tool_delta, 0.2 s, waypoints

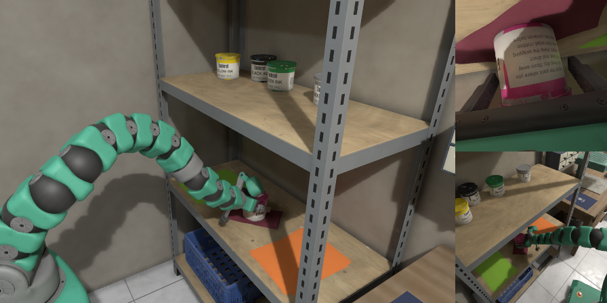R 101 697 1054, 53 55 65, -77 -1 64, 110. Camera 1317, 0 42 91, 100 0 0

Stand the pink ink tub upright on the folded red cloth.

R501501500500500500500
